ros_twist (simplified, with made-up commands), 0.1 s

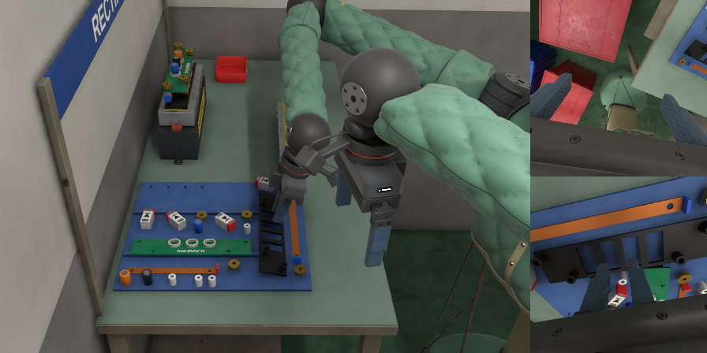R 621 -165 71, 24 -6 -97, 17 99 -1, 23. L 607 210 367, 0 0 -100, 0 -100 0, 110. Base. Camera 852 729 876, -17 -77 -61, -98 21 2

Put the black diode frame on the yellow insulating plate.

right_twist: {linear: {x: 0.000, y: 0.006, z: -0.006}, angular: {x: -0.02, y: 0.01, z: -0.05}}
right_gripper: {position: 0.023}
left_twist: {linear: {x: -0.006, y: -0.007, z: 0.004}, angular: {x: 0.00, y: 0.00, z: 0.00}}
left_gripper: {position: 0.110}
cmd_vel: {linear: {x: 0.000, y: 0.000}, angular: {z: 0.00}}
